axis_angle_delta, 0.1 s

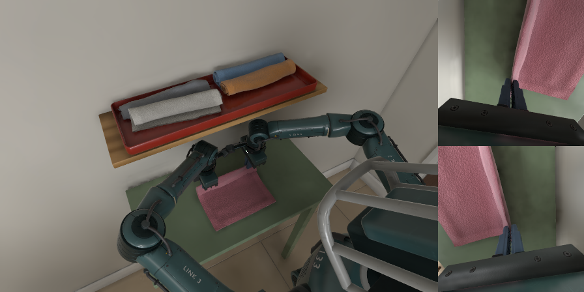R 539 -38 66, 16 0 -99, 99 0 16, 4. L 536 147 64, 16 0 -99, -99 1 -16, 4. Base. Camera 53 316 836, 60 -29 -75, -44 -90 -1

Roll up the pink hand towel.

right position: 1.1 0.0 -1.6; rotation: 0.03 -1.00 0.00 4.5
left position: 1.1 0.1 -1.6; rotation: 0.03 -1.00 0.00 4.5; gripper: 0.4
